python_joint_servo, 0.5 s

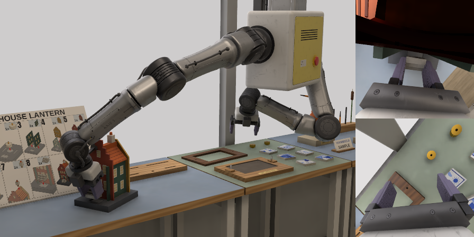R joints -27 -6 -32 138 -47 -101 66, 239 -132 98, 33 -34 -88, -81 -57 -8, 94. L joints 43 78 -91 43 143 -70 -139, 290 733 56, 5 -42 -91, -99 -13 0, 39. Torso joints 382. Base. Camera -812 1819 582, 57 -80 -19, -81 -58 0
right.servo_j([-0.475, -0.100, -0.567, 2.402, -0.818, -1.758, 1.155])
right.gripper.move(0.094)
left.servo_j([0.744, 1.356, -1.584, 0.745, 2.498, -1.222, -2.425])
left.gripper.move(0.039)
torso.move(0.382)
base.move(0.000, 0.000, 0.000)

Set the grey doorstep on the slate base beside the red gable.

right.servo_j([-0.475, -0.100, -0.566, 2.403, -0.817, -1.759, 1.154])
left.servo_j([0.727, 1.345, -1.575, 0.745, 2.523, -1.226, -2.435])
left.gripper.move(0.000)
